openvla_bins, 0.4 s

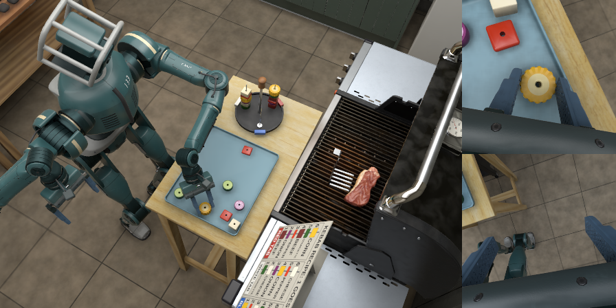R -443 148 1257, 24 61 75, -56 72 -41, 110. L -93 189 1523, 26 85 47, -90 39 -21, 44. Base. Camera 1453, 0 -49 -87

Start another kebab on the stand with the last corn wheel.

128 128 128 128 128 128 255 131 111 109 128 124 122 91 128 128 128
